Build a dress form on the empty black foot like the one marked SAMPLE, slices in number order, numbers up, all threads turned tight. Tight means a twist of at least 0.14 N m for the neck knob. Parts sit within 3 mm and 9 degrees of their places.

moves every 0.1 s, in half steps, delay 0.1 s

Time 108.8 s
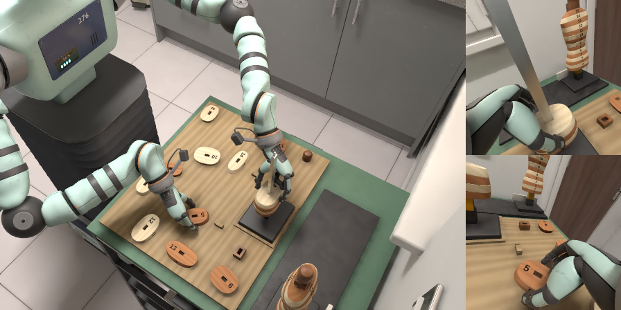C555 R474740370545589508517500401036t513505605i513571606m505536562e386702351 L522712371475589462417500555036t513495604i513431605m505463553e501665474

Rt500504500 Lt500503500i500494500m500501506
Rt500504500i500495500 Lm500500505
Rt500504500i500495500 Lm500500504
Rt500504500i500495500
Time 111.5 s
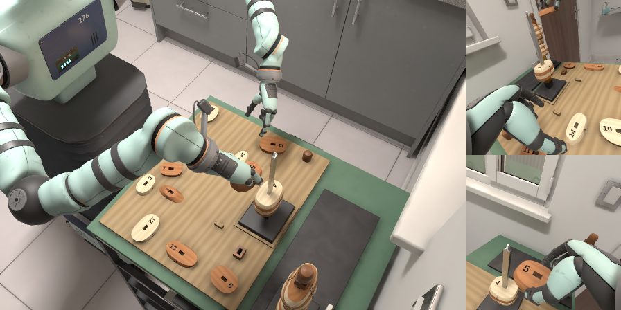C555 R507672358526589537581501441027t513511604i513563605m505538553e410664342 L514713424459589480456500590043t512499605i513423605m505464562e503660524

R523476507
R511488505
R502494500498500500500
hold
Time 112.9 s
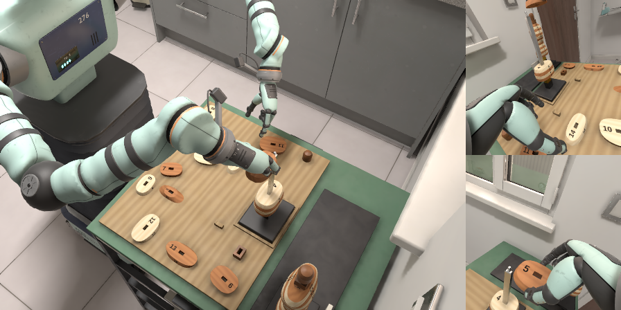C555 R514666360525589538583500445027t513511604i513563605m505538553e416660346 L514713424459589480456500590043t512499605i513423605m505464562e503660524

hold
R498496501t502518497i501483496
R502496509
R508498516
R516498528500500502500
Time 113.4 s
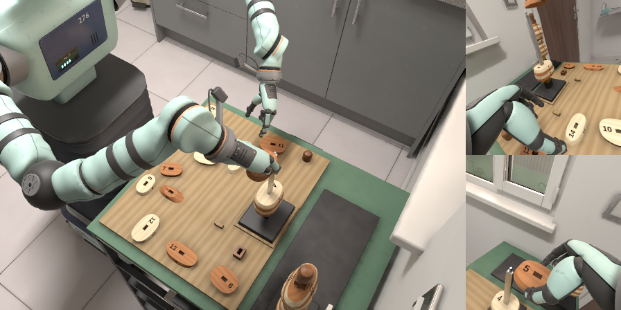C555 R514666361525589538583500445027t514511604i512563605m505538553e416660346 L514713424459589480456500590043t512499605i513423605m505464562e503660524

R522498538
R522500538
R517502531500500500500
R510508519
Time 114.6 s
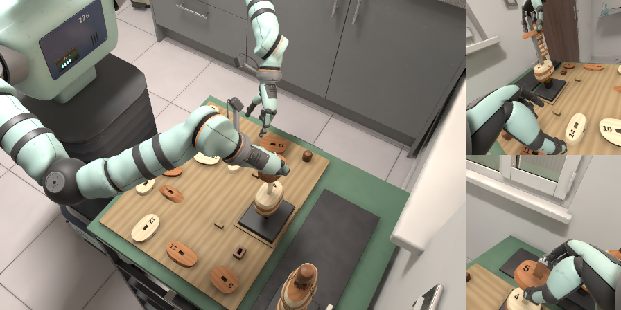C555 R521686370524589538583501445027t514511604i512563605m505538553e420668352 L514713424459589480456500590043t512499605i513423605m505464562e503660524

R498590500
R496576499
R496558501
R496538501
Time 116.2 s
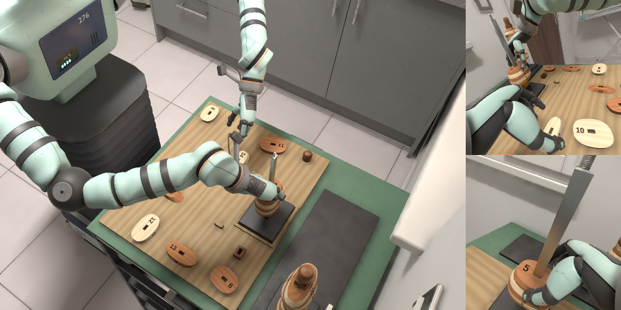C555 R521710370524589538583501445032t513507604i512566605m505538553e417681356 L497718419457589487472500596035t512494605i513430605m505464562e504664520

R485488486t499494500i500509500m500500505 L409524475500526500500i500498500
R471484475t499497500m500500506 L409524475500526500500
R454482469t500501500m500500505 L412522473500526500500
R435488479500498500500m500500505 L417522477500524500500
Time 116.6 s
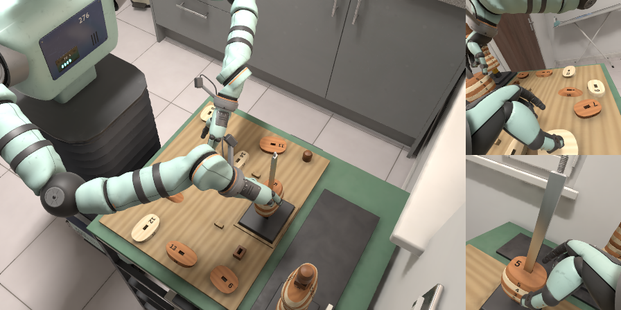C555 R517708366524589538583501445041t513502604i512575605m505537558e414681353 L478725414455589496492500600034t512493605i513429605m505464562e504671512

R423498496500496500500 L427520479500522500500
R414510515500494500500m500500502 L446514485500516500500
R410520526 L467506492500510500500
R408524532501494502500e427522477 L482502498
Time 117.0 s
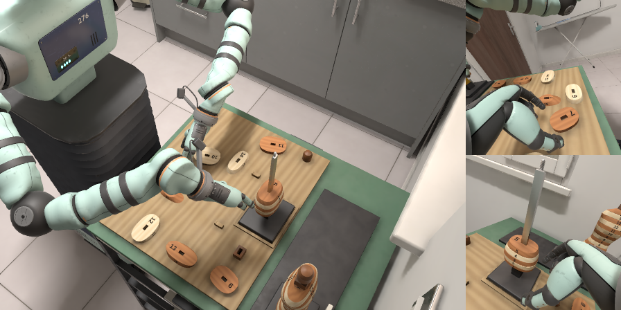C555 R500709366524589538585500447040t513503604i512575605m505537562e400685345 L464729410455589503506500600034t512493605i513429605m505464562e503676503

R408526534501494502500
R408526534502494500500
R408526534502494500500
R410528534502494500500
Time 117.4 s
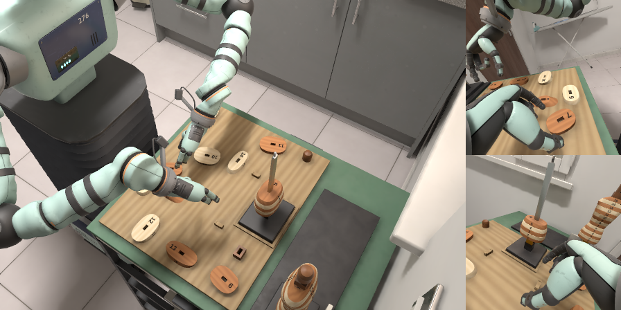C555 R479715373523589539586500450040t513503604i512575605m505537562e383691341 L463729410455589503507500600034t512493605i513429605m505464562e502677501

R408528534501494502500
R408526534500494502500
R408526534500494500500
R408526534502494500500
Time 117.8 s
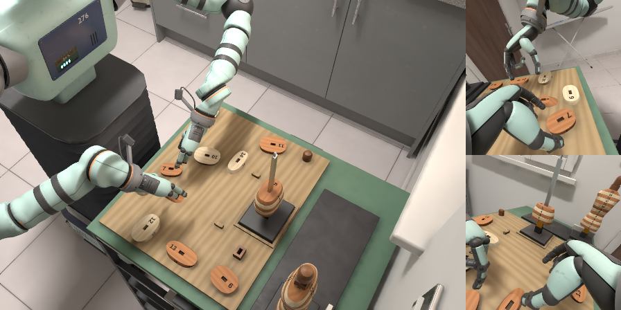C555 R459721380521589540588500453040t513503604i512575605m505537562e365694341 L463729410455589503507500600034t512493605i513429605m505464562e502677501

R410526534502494500500
R415524531500494500500
R423522529500494502500
R443516524
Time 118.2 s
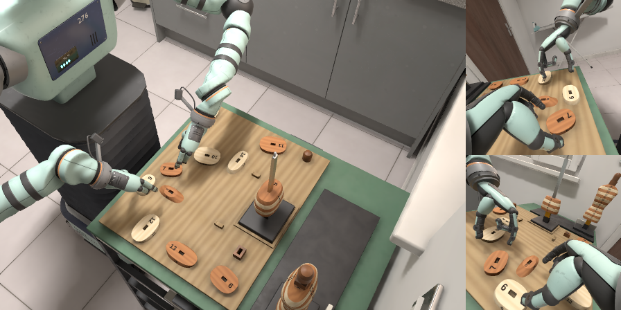C555 R440727387520589541590499457040t513503604i512575605m505537562e345695344 L463729410455589503507500600034t512493605i513429605m505464562e502677501

R464510514
R482504506500498500500
hold
hold
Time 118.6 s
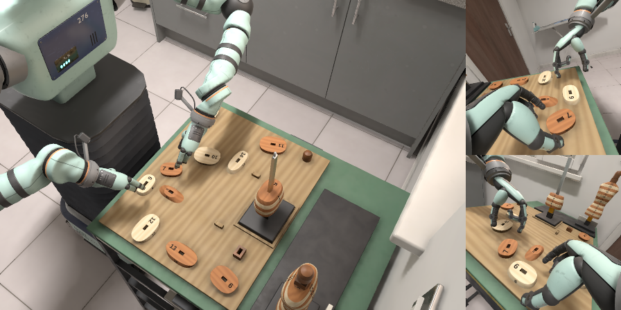C555 R433730389519589541591500458040t513503604i512575605m505537562e337694347 L463729410455589503507500600034t512493605i513429605m505464562e502677501

hold
hold
R499498504
R501498504
hold
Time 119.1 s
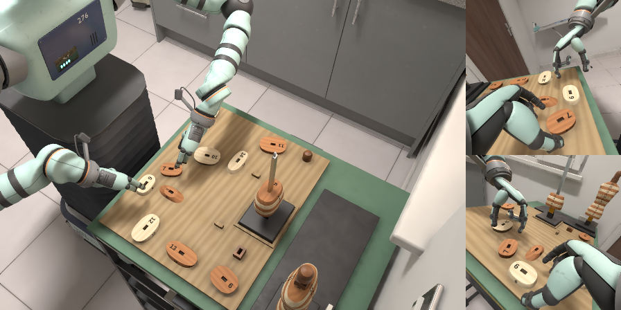C555 R433730389519589541591500458040t513503604i512575605m505537562e337694347 L463729410455589503507500600034t512493605i513429605m505464562e502677501

hold
L500496502
hold
R501500504
R508508508 L500498502
R515520514
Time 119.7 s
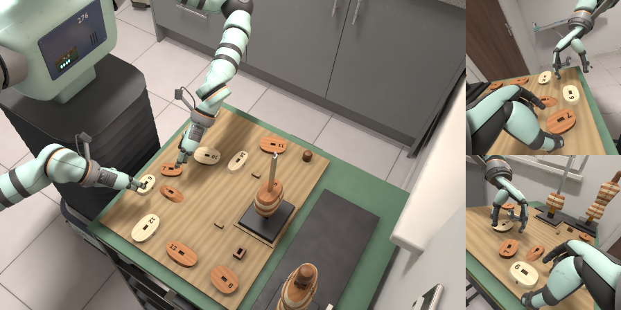C555 R434730390519589541591500458040t513503604i512575605m505537562e337694347 L463729410455589503507500600034t512493605i513429605m505464562e502677501

R521530517
R519532517
R514528511500500500500
R506522508
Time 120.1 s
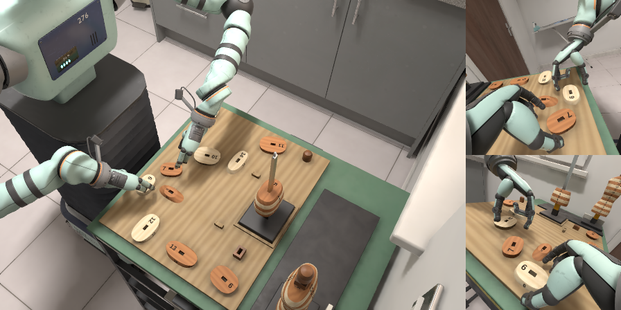C555 R438737393519589541591500458040t513503604i512575605m505537562e341701351 L463729410455589503507500600034t512493605i513429605m505464562e502677501

R501512502
R500504502
hold
hold
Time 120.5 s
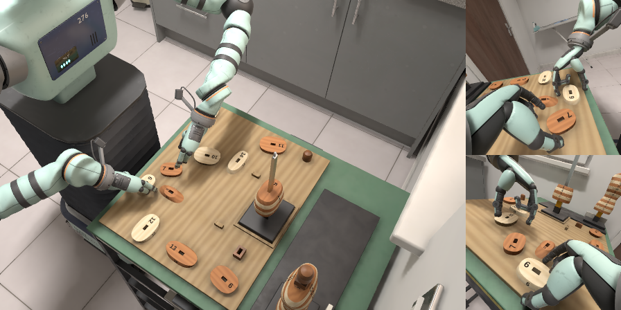C555 R439740393519589541591500458040t513503604i512575605m505537562e342703353 L463729410455589503507500600034t512493605i513429605m505464562e502677501

hold
Rt500505500i501495500
hold
Ri501495500
Rt500504500i500495500
Rt500504500i500495500
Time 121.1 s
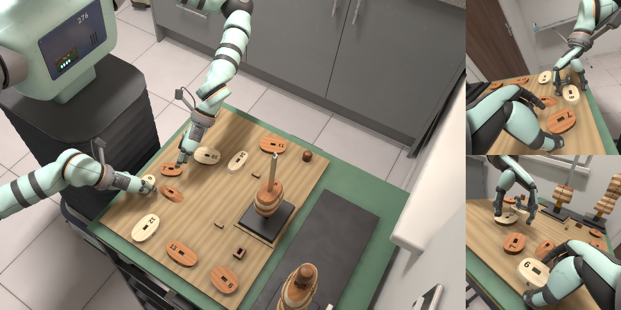C555 R439740393519589541591500458034t513508604i513571605m505537562e342703353 L463729410455589503507500600034t512493605i513429605m505464562e502677501

Ri500495500
Rt500504500i500495500
Rt500504500i500495500
Rt500504500i500495500
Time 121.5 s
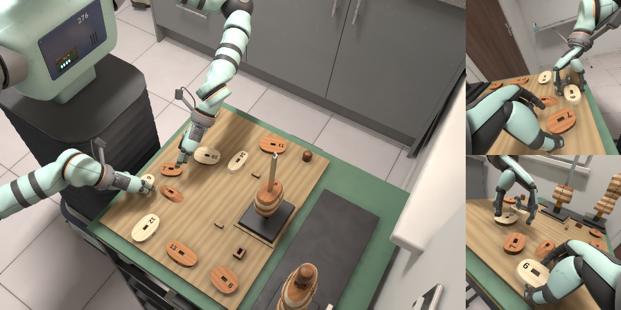C555 R439740393519589541591500458027t513511604i513565605m505537562e342703353 L463729410455589503507500600034t512493605i513429605m505464562e502677501

Rt500502500i500498500
Rt500508499i500492499m500500499
Rt500514498i501486497m500500497
R500494500t501516497i502484496
R502484500t501518497i502483496m500500497
R511468496m500500497
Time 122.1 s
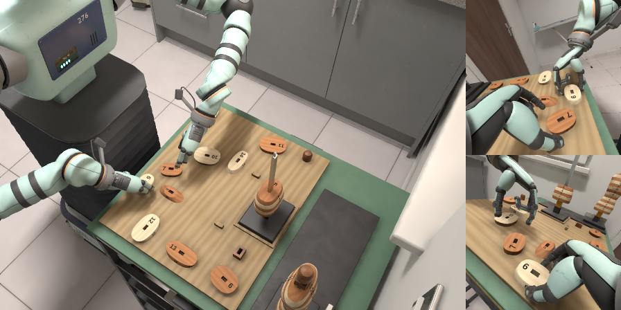C555 R439740393519589541591500458023t513514604i513562605m505537560e342703353 L463729410455589503507500600034t512493605i513429605m505464562e502677501

R526450487
R542440479500502500500m500500497
R556434472
R565430468500502500500
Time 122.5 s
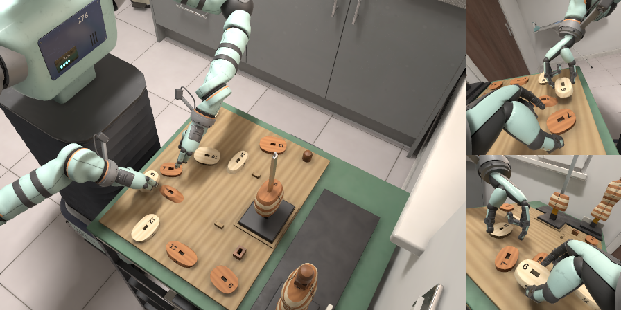C555 R444731390519589541591500458023t513514605i512562605m505537557e349701348 L463729410455589503507500600034t512493605i513429605m505464562e502677501

R567430466500504500500m500500498
R569430467
R569428467500502498500
R567428466500504498500m500501498
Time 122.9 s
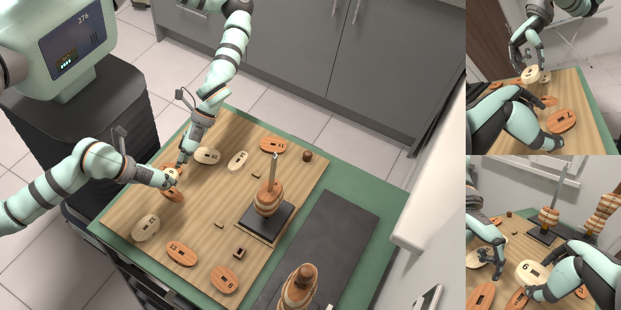C555 R460716383519589541590501456023t513514605i512562605m506537554e366694341 L463729410455589503507500600034t512493605i513429605m505464562e502677501

R567430466
R567430466498502500500
R567430466498504500500
R567430466
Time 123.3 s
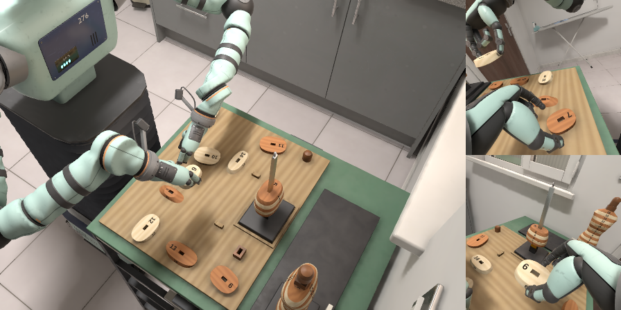C555 R475701375520589541589501454023t513514605i512562605m505538552e381685337 L463729410455589503507500600034t512493605i513429605m505464562e502677501

R567430466
R567428466500504498500
R567428466
R567432468499504498500
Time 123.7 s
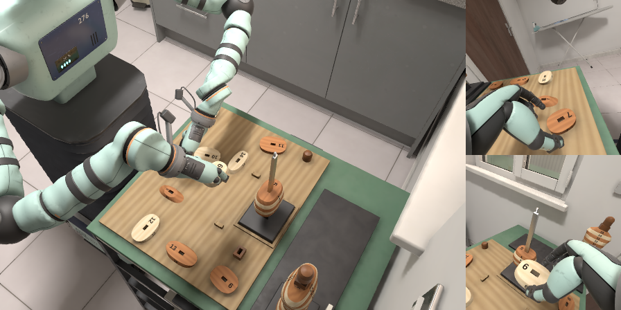C555 R491685367521589541588501453023t513514605i512562605m506538552e396674337 L463729410455589503507500600034t512493605i513429605m505464562e502677501

R566434470
R563440478
R558450489499504498500
R546464498
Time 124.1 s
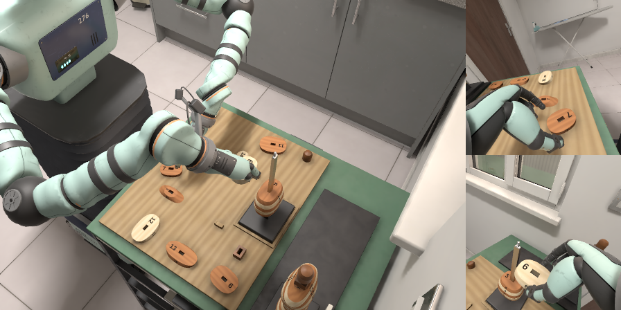C555 R506671360521589540587501452023t513514605i512562605m506538552e409663341 L463729410455589503507500600034t512493605i513429605m505464562e502677501

R528478504
R513488505
R503494503
hold
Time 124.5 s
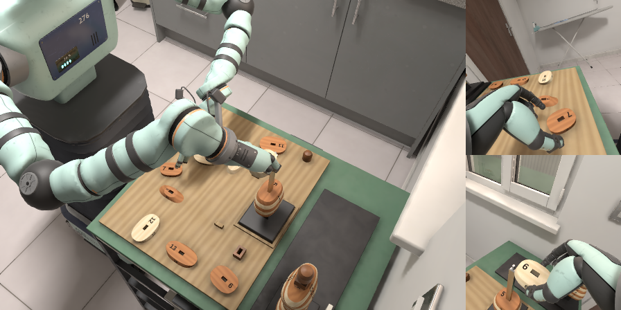C555 R514666361523589540587500450023t513514605i512562605m506538552e416658345 L463729410455589503507500600034t512493605i513429605m505464562e502677501

hold
hold
hold
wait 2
R496496499
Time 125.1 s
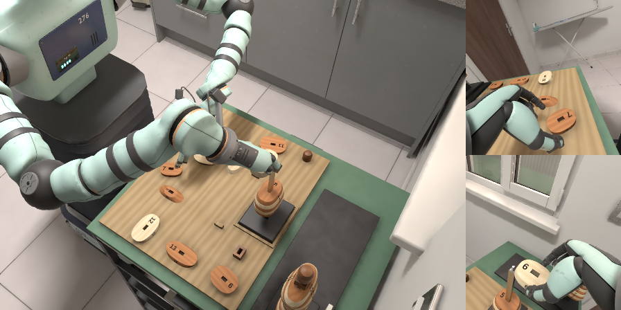C555 R514666361523589539587500450023t513514605i512562605m506538552e416658345 L463729410455589503507500600034t512493605i513429605m505464562e502677501

hold
hold
hold
R502496509500498502500 L492504498
R508496516 L485514494
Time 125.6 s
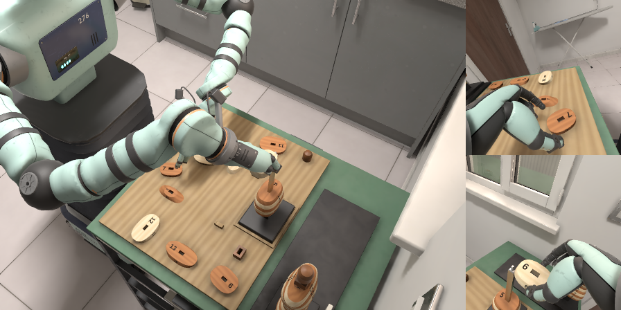C555 R514666360523589539587500450023t513514605i512562605m506538552e416658345 L463729410455589503507500600034t512493605i513429605m505464562e502677501

R516498526502496500500 L476524490
R521498534502494500500 L472532487
R519500531 L478532489
R514504526500498500500 L485528494
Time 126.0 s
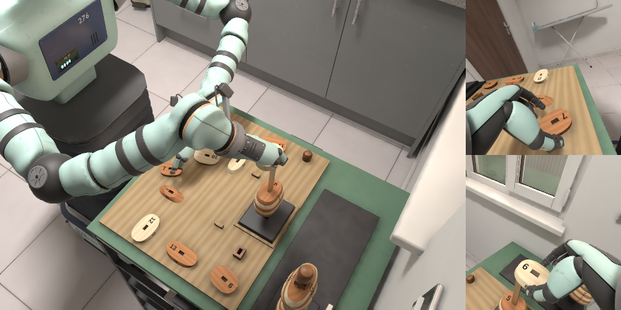C555 R518666365521589541588501453023t513514605i512562605m506538552e420657349 L459735407455589504507500600034t512493605i513429605m505464562e500682498

R508510516 L490518498
R502516509 L496508499
R497522503 L498502500
R498528501
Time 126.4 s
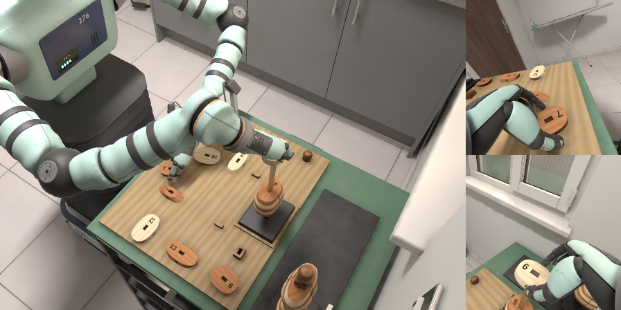C555 R520669369520589541589502454023t513514605i512562605m506538552e422658351 L457740406455589504507500600034t512493605i513429605m505464562e499685497

R498540501
R498552501
R498566501
R498578501
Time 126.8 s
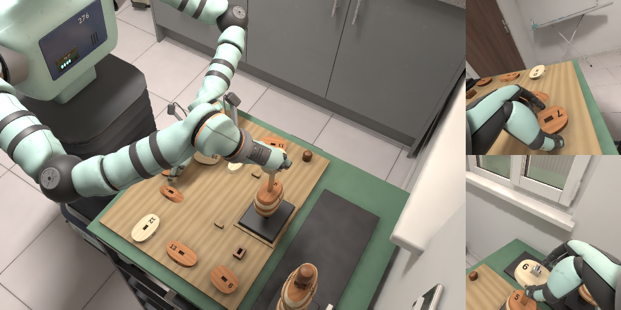C555 R521679369520589541589501454023t513514605i512562605m506538552e421664351 L457740406455589503507500600034t512493605i513429605m505464562e499685497

R496582501
R496582499
R498570501
R498554501
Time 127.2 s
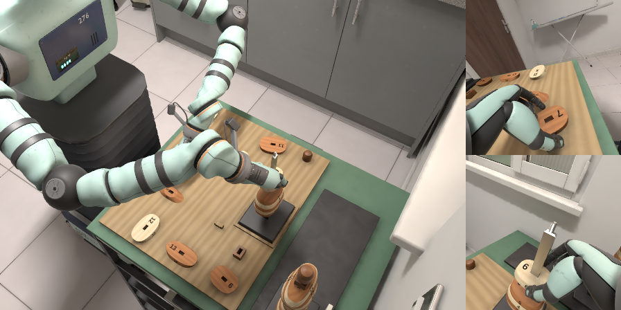C555 R520697369520589541589502454023t513514605i512562605m506538552e418674353 L457740406455589503507500600034t512493605i513429605m505464562e499685497

R498532501
R498514501
hold
R498498501
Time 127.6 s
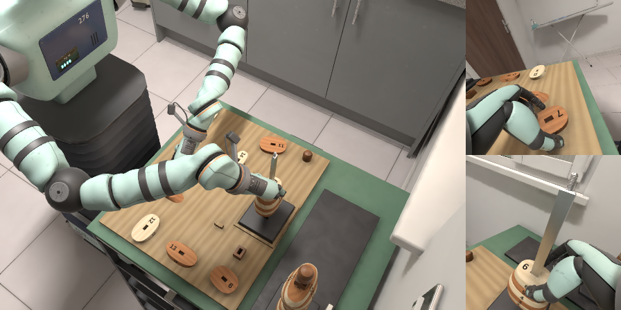C555 R521706369520589541589501454023t513514605i512562605m506538552e417678354 L457740406455589503507500600034t512493605i513429605m505464562e499685497

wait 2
Rt500509499i501492499 Lt500495500i500505500
Rt499500500i500499500
Rt500499500i500501500 Li500505500
Rt500498500i500501500 Lt500496500i500505500
